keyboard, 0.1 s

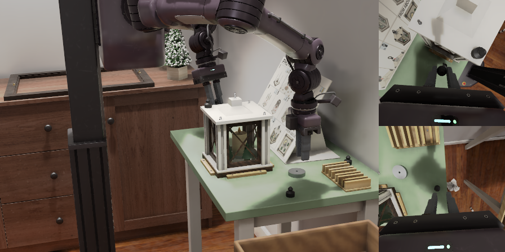R 287 549 1402, 0 100 0, 24 0 -97, 22. L 71 506 1801, 21 94 -28, -80 0 -60, 23. Base. Camera 682, -1 31 95, 100 4 0

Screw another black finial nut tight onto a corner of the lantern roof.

L> d13 r12 s1 q4 x23
